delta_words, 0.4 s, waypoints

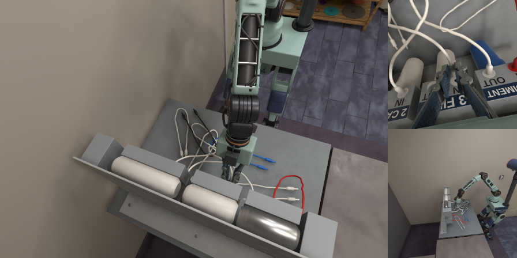R 14 730 204, -14 93 -34, 92 -1 -38, 13. Base. Camera 948, -12 87 47, 99 14 0

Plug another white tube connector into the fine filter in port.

R left 6 down 1 near 11 close 13
